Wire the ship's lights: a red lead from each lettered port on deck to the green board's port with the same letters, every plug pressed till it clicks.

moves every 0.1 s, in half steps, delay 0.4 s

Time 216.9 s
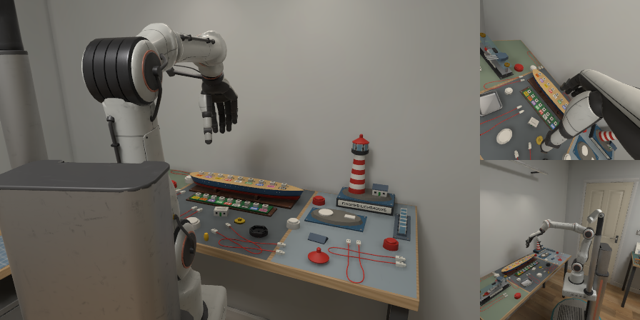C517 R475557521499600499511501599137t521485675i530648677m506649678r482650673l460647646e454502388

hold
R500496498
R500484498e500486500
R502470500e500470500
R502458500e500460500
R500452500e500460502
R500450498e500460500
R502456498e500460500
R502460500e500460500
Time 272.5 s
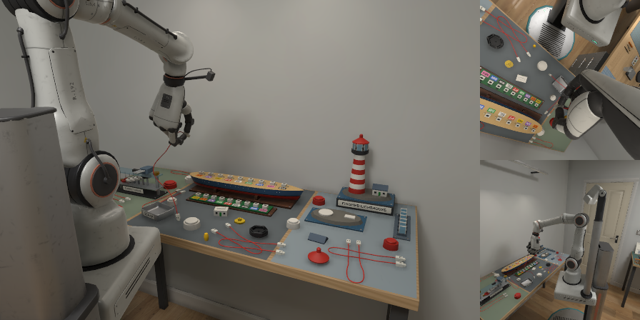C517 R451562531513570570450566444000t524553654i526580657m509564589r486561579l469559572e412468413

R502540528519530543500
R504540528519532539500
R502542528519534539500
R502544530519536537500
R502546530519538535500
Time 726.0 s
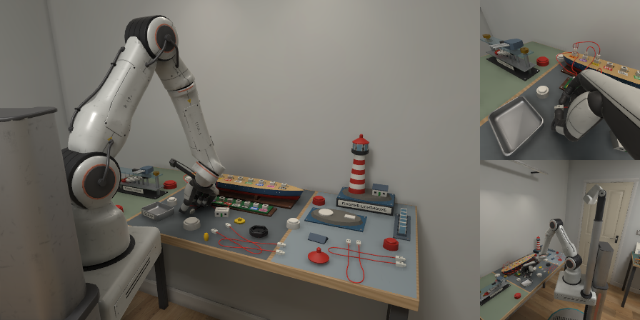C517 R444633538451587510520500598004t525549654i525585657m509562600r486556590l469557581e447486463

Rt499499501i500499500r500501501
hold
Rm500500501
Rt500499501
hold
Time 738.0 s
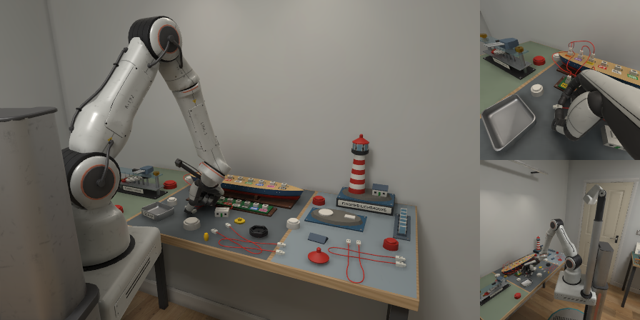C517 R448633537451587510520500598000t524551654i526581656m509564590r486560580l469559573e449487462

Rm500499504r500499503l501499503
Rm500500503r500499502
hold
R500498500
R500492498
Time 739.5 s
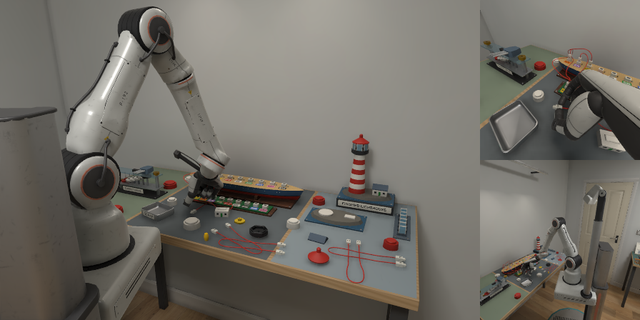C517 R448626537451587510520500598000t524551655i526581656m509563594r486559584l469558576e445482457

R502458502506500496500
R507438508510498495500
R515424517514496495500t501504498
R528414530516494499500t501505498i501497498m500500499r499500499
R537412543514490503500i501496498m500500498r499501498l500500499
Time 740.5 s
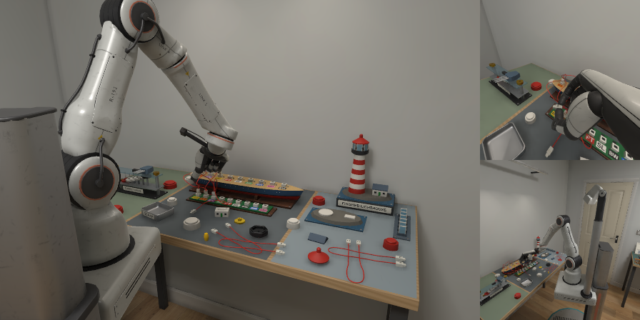C517 R456601546453586520514485598000t525551655i526581656m509563593r485560583l469558575e440476448

R547506561492474497500t500506497
R540522555490478495500
R538538555489480493500
R536550551491482493500
R527560540494488494500
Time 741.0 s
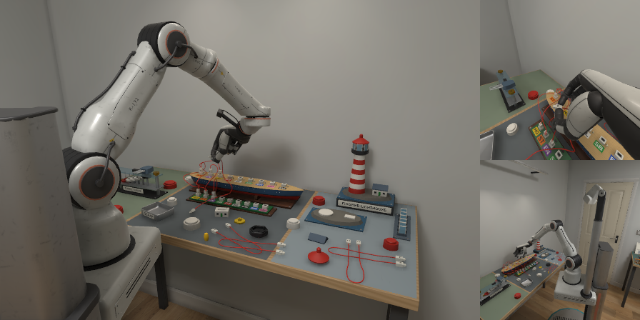C517 R471593565446584504487487598000t525551655i526581656m509564590r486561580l469559573e454490463

R518564527494494496500
R511556515
R504540506500500500500
R500520502
Rt501505497m500500499
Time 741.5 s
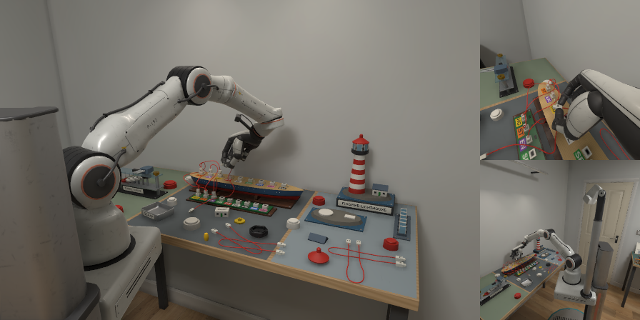C517 R481606577451586485469499595000t524551655i526581656m509564590r486561580l469559573e465515480

Rt501503498i500498499m500499500
Ri500498500m500499502r500500502l501500502
Rm500499504r500499503l501499503
Rm500500504r500499503
Rm500500503l501499502
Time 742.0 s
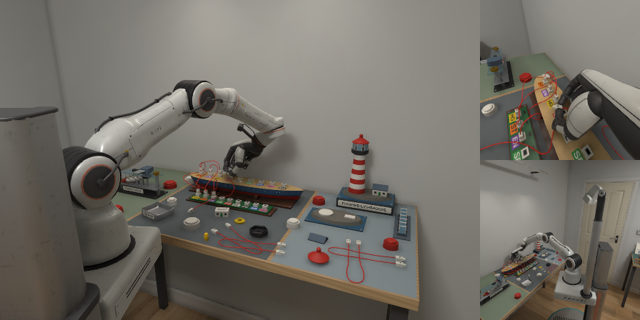C517 R482614578451586484469500595000t524551655i526581656m509564589r486561580l469559573e467524483

hold
hold
hold
hold
hold
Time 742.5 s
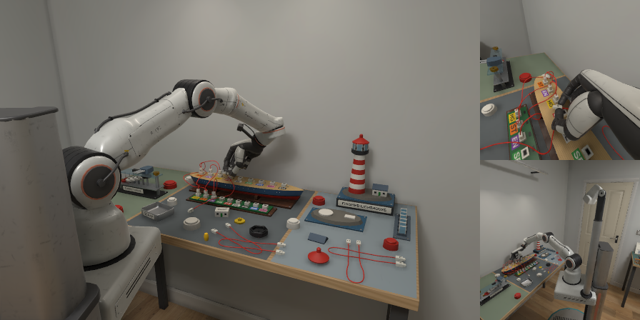C517 R482614578451586484469500595000t525551655i526582657m509563594r486560583l469558576e467524483

R500506498502500496500
R502514498502498496500
R500512498
R500506498500500498500
R498504498
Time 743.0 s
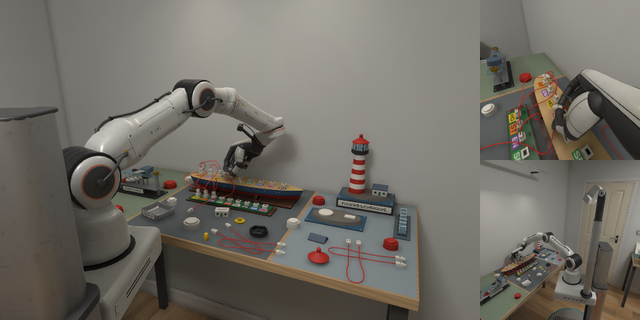C517 R482614578451586484469500595000t525551655i526582657m509563594r486560584l469558576e467524483

R498506498
R498506498t500503499i500497498r500500501
R500504498500500502500
R500504498497500510500i501496498r500500499
R500502498494500521500t500503499m500500498r500500498l500501498
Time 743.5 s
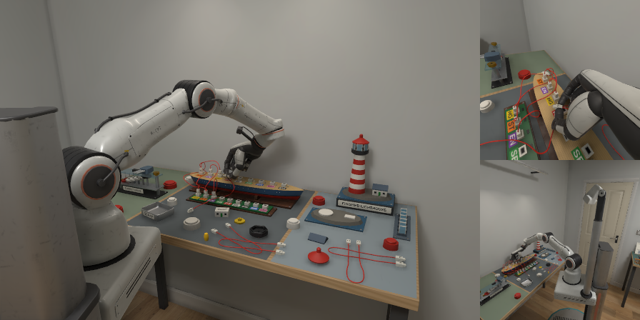C517 R482617578453587484468500595000t525552654i526582657m509563594r486560584l469558576e467524484

R500502498492500525500t500504499i501495498m500500497r499501497
R500504498492500525500t500505499m500501496r499501497l500501497
R498502496493500517500i501495498r500501497
Rr500501498
Rm500500499
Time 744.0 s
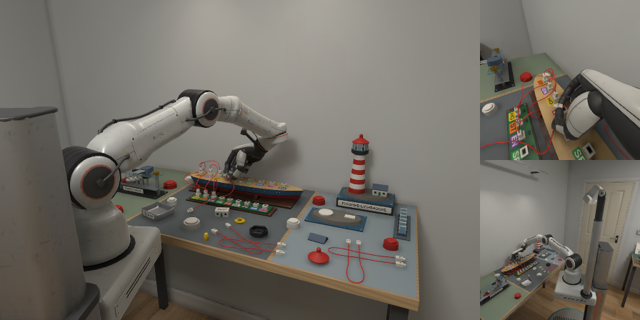C517 R482618578445582482468500595000t525552653i526581656m509563593r486560583l469558575e469531485

Rt500505498
hold
hold
hold
hold
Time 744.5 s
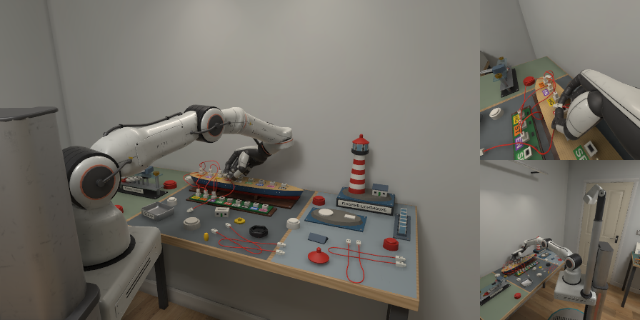C517 R482617578438575479468500595000t525552654i527581656m509564589r486561580l469559573e472542486

hold
hold
hold
hold
hold
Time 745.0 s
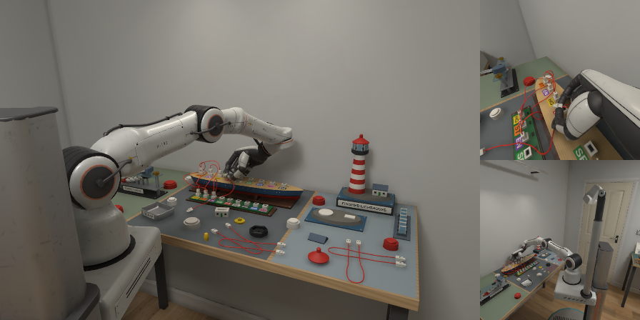C517 R482617578438575479468500595000t525552654i527581656m509564589r486561580l469559573e472542486

hold
hold
hold
hold
hold
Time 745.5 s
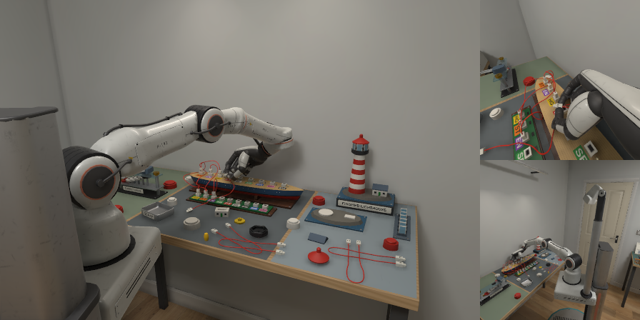C517 R482617578438575479468500595000t525552654i527581656m509564589r486561580l469559573e472542486

hold
R498498498
R498492498
R498484498
R498472498t500504499i500495498
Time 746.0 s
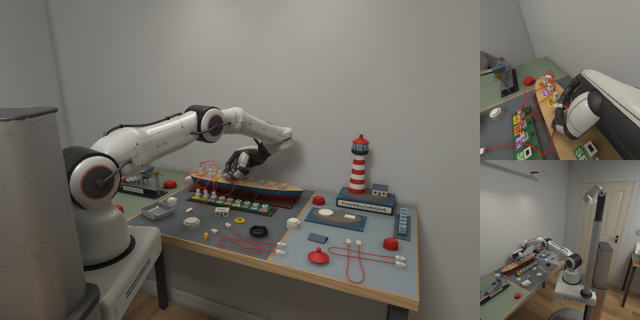C517 R482617578438575479468500595000t525552654i527581656m509564589r486561580l469559573e472542486

R498460496502500498500t500502500i500497499
R499450492506500498500i500498499m500499502r500499501l501500501
R505436482515496493500m500499504r500499503l501499502
R510432469527492486500m500499504r500499503l501499503
R513438461538488479500i500497499
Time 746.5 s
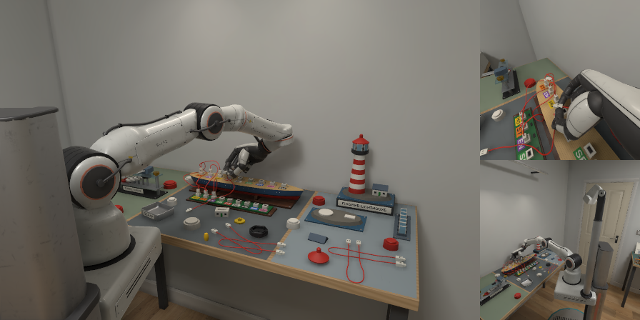C517 R482613578438575479468500595000t525552654i526581656m509564589r486561580l469559573e472540486

R513452457546486472500m500500502r500500501
R511468457548484468500
R509480457543484465500l501500501
R509492457541484461500
R509500457537484457500
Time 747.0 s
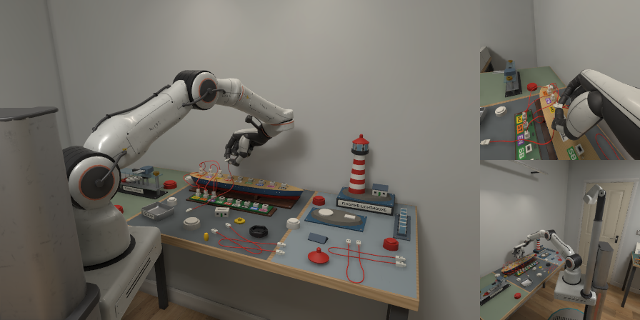C517 R485598572450586496461482590000t525552655i526581657m509562593r486560583l469558576e469518478

R509510459533482455500
R509516459532480451500
R509524459528480450500t500504498i501496498m500500499r500500499l500500499
R507532459524480450500t500503498m500501498r500500498l500501498
R509548459518478448500t500504498m500501498
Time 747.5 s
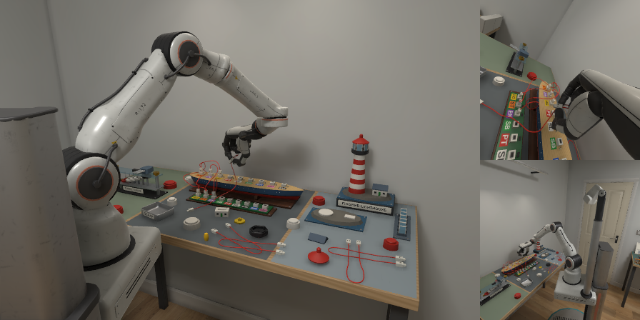C517 R490596563483595528439468572000t525552655i526581657m509563594r486560584l470558576e461495464

R511562461512478451500i501495498m500501498r499501498l500501498
R509572467507480463500t501505498m500500497r499501498
R508574473500486478500t501506498i501494497
R507562485t501505498i501495498m500500498r500501498l501500499
R501544492496498498500
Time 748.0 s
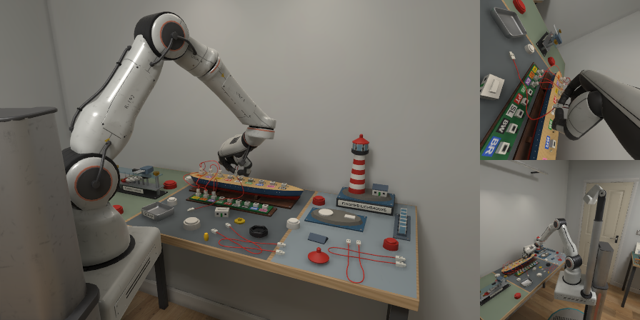C517 R495606553519585549416488552000t524552654i526581657m509563592r486560582l469559574e454486455

R500520496496500500500t501506497i501494497
R498504498t500506498
Rt500504499i500496498
Rt500502499i500497499m500500501r500500501l500500501
Rm500499503r500499502l501499502
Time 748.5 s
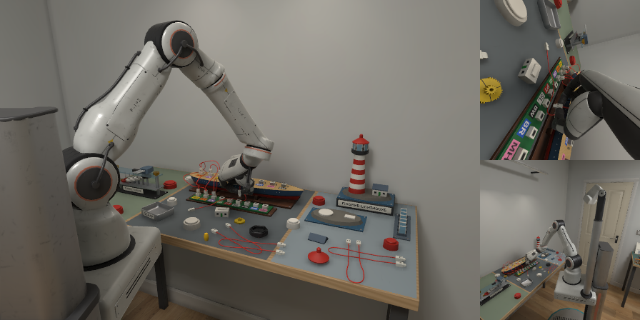C517 R497622548526581552411500545000t525552654i526581657m509564589r486561580l469559573e459490458

Rm500499504r500499503l501499503
R500504498r500499503
R500512500
R500514500502500500500
R500510500m500500502l501500501
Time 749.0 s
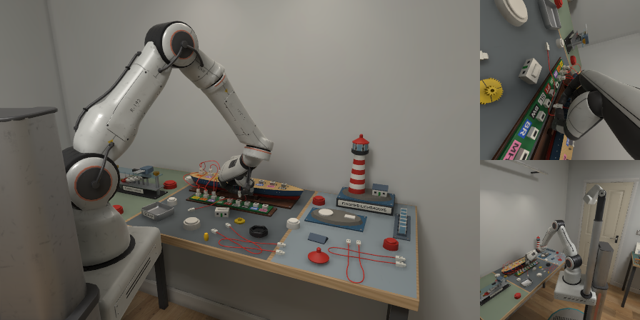C517 R497622548526582551411500545000t524552654i526581657m509563591r486560581l469558574e459490458

R500506496
R498500494
R495496492
R496496494
R496498494
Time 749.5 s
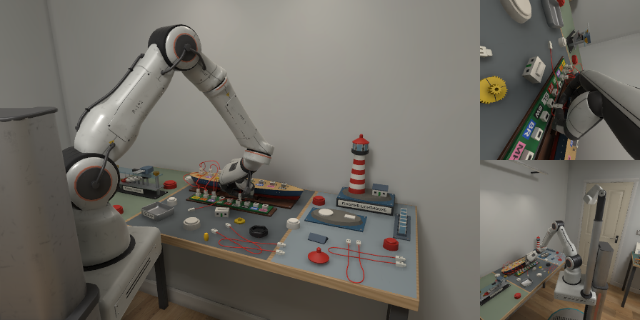C517 R497625549526581552411500545000t524552654i526581657m509562594r486560584l470558576e460492459

R495498492
hold
hold
hold
R500494500t501506498i501495497r500499501l500499501
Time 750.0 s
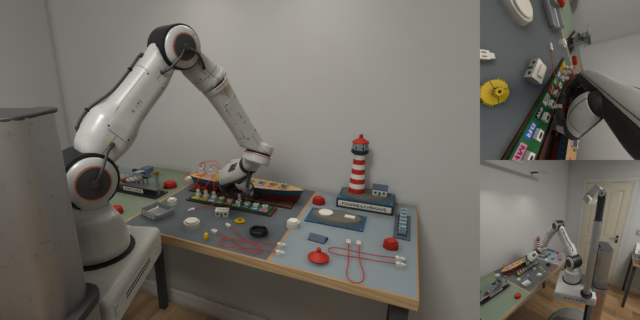C517 R496625547526581552411500545000t524552654i526581657m509562595r486560584l470558576e460491459

R500490502t502510496i502491495m500500499r500500499l501500500
R500484502t501512495i502488494m500501497r500501498l500501498
R498476500m500501496r500501496l500501497
R496462498502498498500l500501497
R490452499506498498500t502511495m500500498r499501497
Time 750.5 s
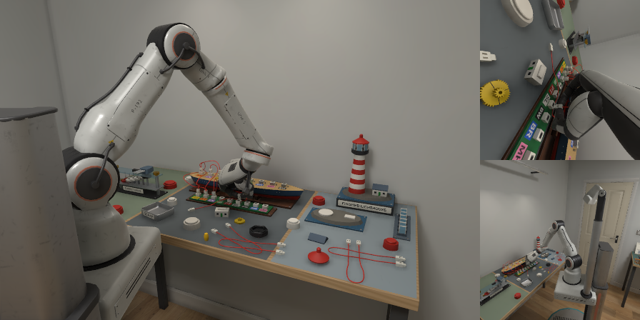C517 R496625547526581552411500545000t524552654i526581657m509562595r486559585l469557577e460491458

R478438502512498499500m500500498
R464436505516498503500t502513494i502488493
R447460510519498511500
R437496513519498519500t502516493i503485492
R447534510514498519500t503518491i504483490
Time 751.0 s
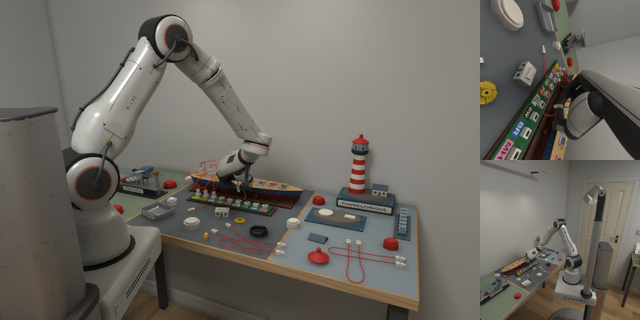C517 R495615548527579555410500544000t524553654i526580656m510563590r486561580l469559573e456487455

R464560507507500517500t503520489i504481488
R480560506501500514500t504523487i501478486m500501500l500500499
R490546503499498508500t504520489i496482490r500501499
R494524498t505523488i502479488
Rt504519490i502482490m500500499r500501499l501501499
